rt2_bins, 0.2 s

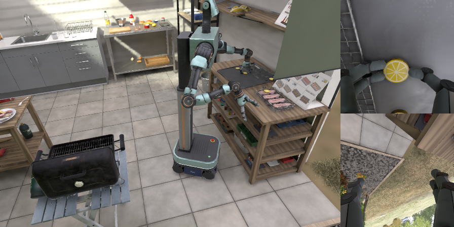R 429 -298 961, 57 0 -82, 46 83 32, 126, tips 0 -75 146, 12 74 147, -12 74 147. L 391 645 805, 0 0 -100, -87 -50 0, 39, tips 0 28 129, 12 -27 130, -12 -29 131. Base. Camera 297 -1630 1870, -27 77 -58, 96 29 -6

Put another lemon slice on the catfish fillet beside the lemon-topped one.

0 128 128 128 128 128 128 0 128 128 128 128 128 128 128 128 128 128 128 140 128 128 128 207 128 128 128 128 129 127 128 128 128 128 128 128
